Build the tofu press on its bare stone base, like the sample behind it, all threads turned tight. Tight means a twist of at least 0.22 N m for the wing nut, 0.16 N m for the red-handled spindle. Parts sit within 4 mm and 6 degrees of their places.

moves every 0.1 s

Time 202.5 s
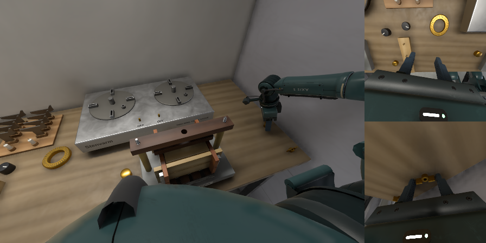C548 R599628360533594492525500597048e611539306 L366574299500600500600500507050e368527224 E482548

R500500500500500500460
R500500500500500500460
R500500500500500500490
R500500500500500500490
R500500500500500500490
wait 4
R500494500
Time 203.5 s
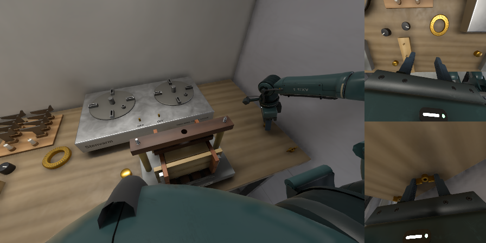C548 R599628360533594492525500597045e611539306 L366574299500600500600500507050e368527224 E482548

R500486500
R500472500
R500460500
R499451499
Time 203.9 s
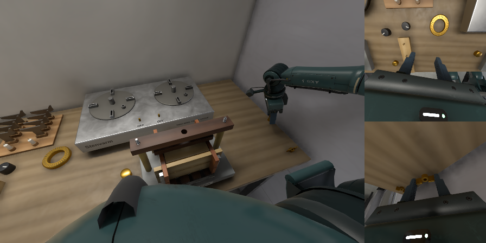C548 R599614360533594492525500597045e614537302 L366574299500600500600500507050e368527224 E482548

R495447498500501500500
R486448494500504500500
R477453489499506500500
R466462485499507500500
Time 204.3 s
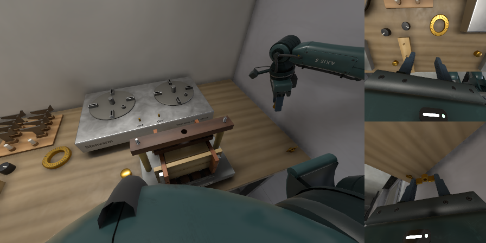C548 R592593357532594490530500595045e617533299 L366574299500600500600500507050e368527224 E482548

R458470482499507499500e492488509
R453477479500507499500e489486512
R451481478500507500500
R451484478499507501500
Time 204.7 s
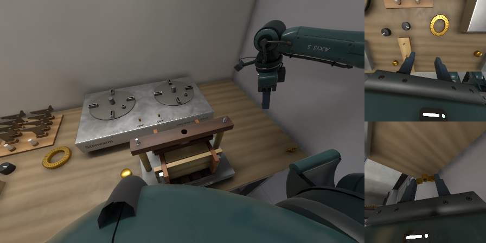C548 R572583348532594487540499592045e612529304 L366574299499600500600501507050e368527224 E482548

R450484478499507501500
R450484478500507500500
R450483478500507500500
R451483478499507501500e473485519
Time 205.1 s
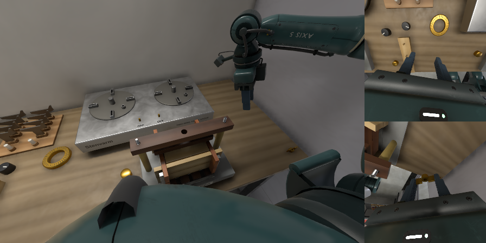C548 R551576338530594484549499587045e604524312 L366574299499600500600501507050e368527224 E482548

R450483478499507501500e470481518
R450483478500507500500e467474515
R450483478500507500500e464473513
R450483478500507501500e463478512
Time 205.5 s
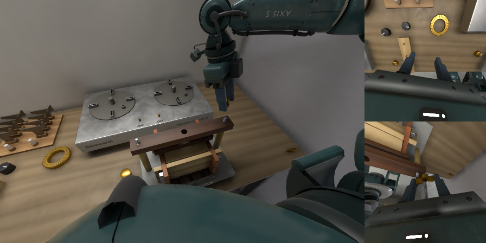C548 R530569329529594481557499582045e590514318 L367574299499600500600501507050e368527224 E482548

R450483479500507501500e462482511
R450483479500507501500e460483509
R451483479500507500500
R451482478500507500500
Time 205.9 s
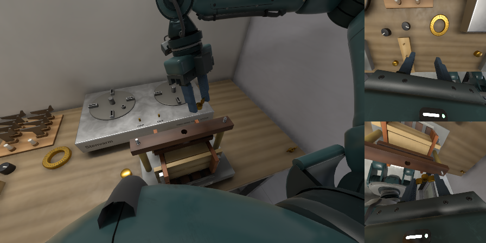C548 R509561319526594478565499576045e572506322 L366574299499600500600501507050e368527224 E482548

R450482478500507501500
R451483478500507501500
R451484479499507500500e456487495
R451487479499507500500
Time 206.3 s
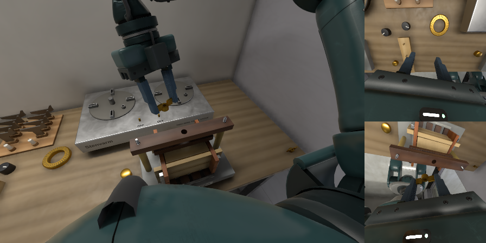C548 R488554310524594475573500569045e553501322 L366574299499600500600501507050e368527224 E482548

R452493479500507500500
R460509482500506501500
R469525486500506501500
R482537493
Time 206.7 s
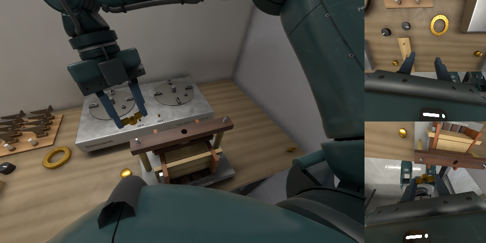C548 R472560302521594473579500562045e537501320 L366574299499600500600501507050e368527224 E482548

R493540497500502500500
R499531499
R500520500
R500510500
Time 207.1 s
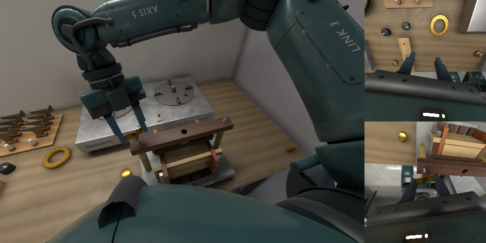C548 R471572302521594472579500561045e534507322 L366574299500600500600500507050e368527224 E482548

hold
R500501501
hold
hold
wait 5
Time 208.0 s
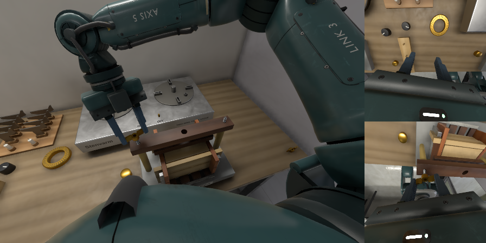C548 R471572302521594473579500561045e534507323 L366574299500600500600500507050e368527224 E482548

R500502501
R500503501
R500504500
R500504500
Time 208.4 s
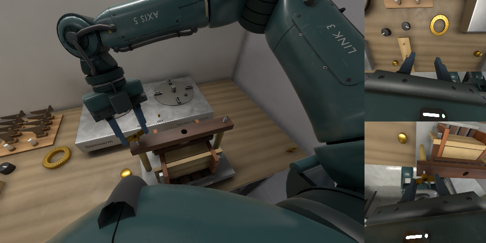C548 R471574302521594473579500561045e534508323 L366574299500600500600500507050e368527224 E482548

R500505500
R500503500
hold
hold
hold
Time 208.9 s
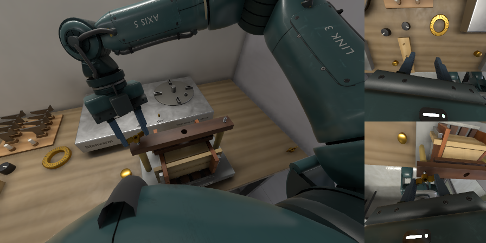C548 R471574302521594473579500561045e534509323 L366574299500600500600500507050e368527224 E482548

R500503500
R500505500
R500507500
R500507500
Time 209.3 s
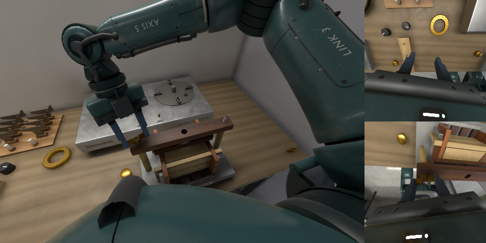C548 R471577302521594472579500561045e534509323 L366574299500600500600500507050e368527224 E482548

hold
hold
hold
R500502501500500501517
hold
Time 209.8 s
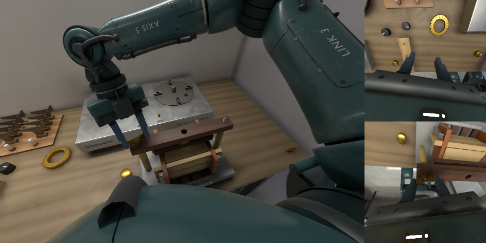C548 R471577302521594472579501561048e534510324 L366574299500600500600500507050e368527224 E482548

hold
hold
hold
hold
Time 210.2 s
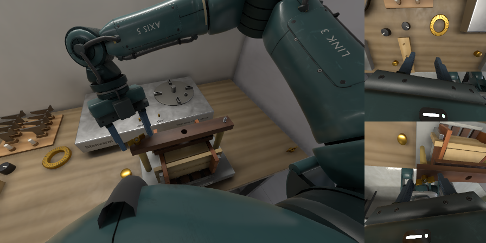C548 R471577302520594472579501561062e534510324 L366574299500600500600500507050e368527224 E482548

R500500500501498501500e499495498
R500500500503495503500
R500499500505492505500
R499499500506490507500
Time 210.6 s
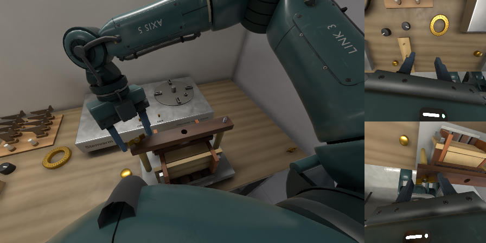C548 R471577302517596479573502568062e535508323 L366574299500600500600500507050e368527224 E482548

R499498501507488508500
R499498501508487509500
R499498500508486509500
R499499500508486509500
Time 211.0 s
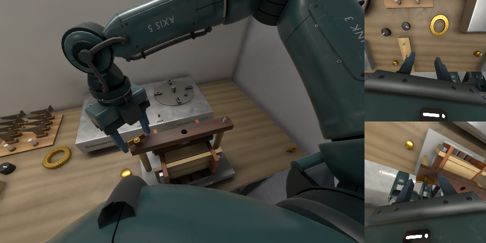C548 R471577302507599493558502581062e538505323 L366574299500600500600500507050e368527224 E482548

R499499501507488508500
R500499500505491506500
R500499500503494504500
hold
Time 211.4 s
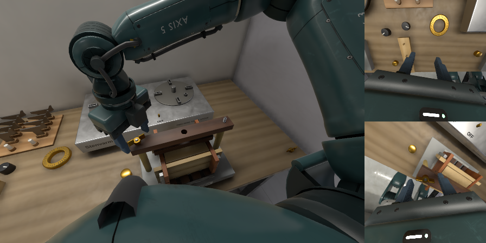C548 R471576303500600500548500588062e542503323 L366574299500600500600500507050e368527224 E482548

hold
R511498503
R520496506
R508497509
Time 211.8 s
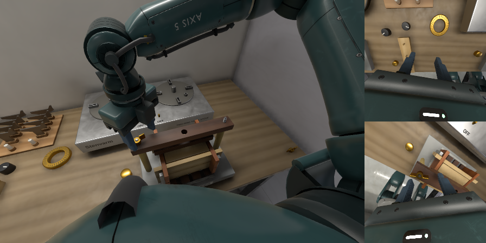C548 R475575304499600500548501588062e546503323 L366574299500600500600501507050e368527224 E482548

R488499511
R481501515
R486500518
R496500520
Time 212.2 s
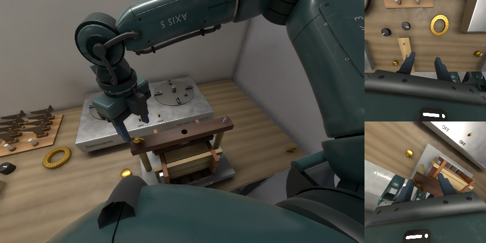C548 R469575311500600499548501588062e543505324 L366574299500600500600500507050e368527224 E482548

R504501519
R513501514
R519501508
R523500499
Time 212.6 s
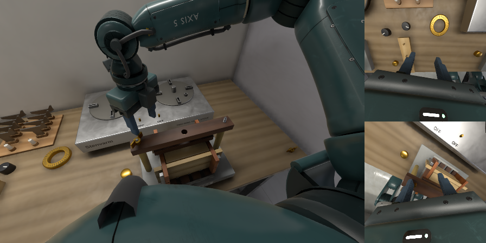C548 R475576315499600500549501587062e548506325 L367574299500600500600500507050e368527224 E482548

R522500491
R517500484
R509500480e504492496
R499500480
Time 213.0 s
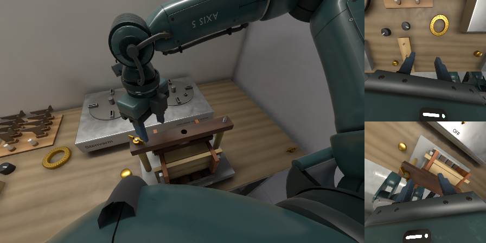C548 R480575309499600500549500587061e554504324 L366574299500600500600500507050e368527224 E482548

R490500483
R483500488
R478500496
R478500505
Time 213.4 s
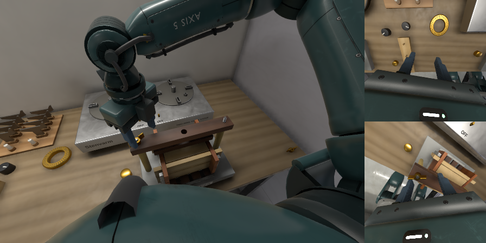C548 R474575306500600500548500588062e546503323 L366574299499600500600501507050e368527224 E482548

R481500513
R488500519
R496501521
R506501518
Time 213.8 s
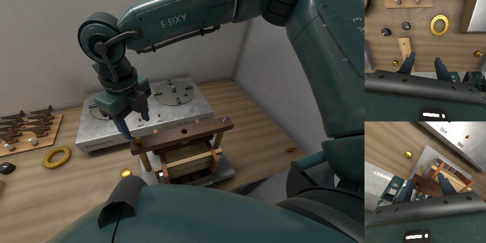C548 R470576313500600499548501588062e543506324 L366574299500600500600500507050e368527224 E482548

R514500514
R520500507
R523500499
R521500489
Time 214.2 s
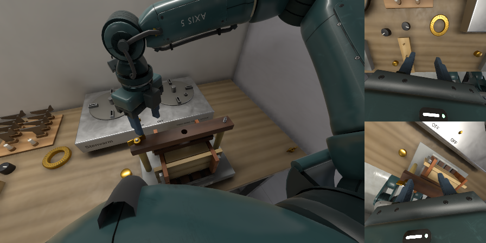C548 R478576315499600500549501587062e551506325 L366574299500600500600500507050e368527224 E482548

R516500483
R507500480
R498500481
R489500484
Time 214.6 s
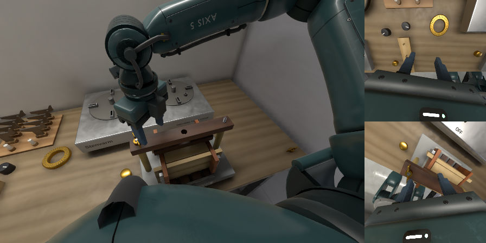C548 R480576307500600500549500587061e553504324 L366574299500600500600500507050e368527224 E482548

R482500489e480496497
R478500498
R478500507
R482501515
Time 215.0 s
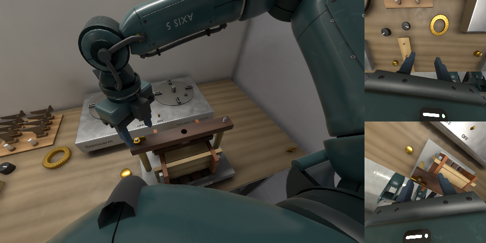C548 R471576307500600499548501588062e544504323 L366574299499600500600501507050e368527224 E482548

R488501519
R499500520
R508500518
R516500513
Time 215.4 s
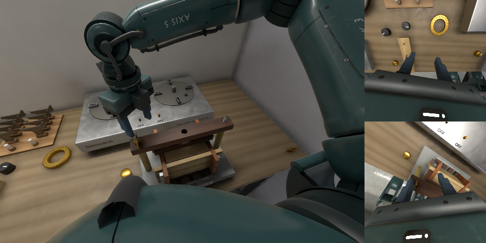C548 R471576315499600499548501588062e545506324 L367574299500600500600500507050e368527224 E482548

R521500506
R522500496
R520500488
R514500482
